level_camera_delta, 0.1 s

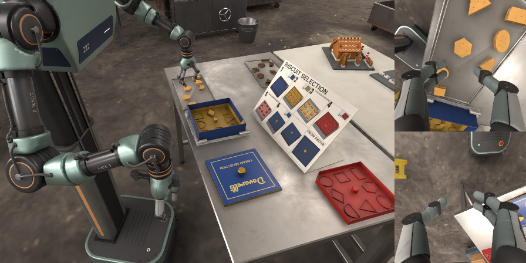R -107 636 429, 0 100 0, 18 0 98, 50, tips 0 -34 145, 12 33 146, -12 33 146. L -71 748 1295, 0 100 0, 81 0 59, 49, tips 0 34 145, 12 -32 146, -12 -33 146. Base. Camera 822, -2 65 76, 100 4 0

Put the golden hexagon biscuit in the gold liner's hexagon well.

R500500500500500500499t500500500i500500500m500500500 L487514525500503500501t500500500i500500500m500500500
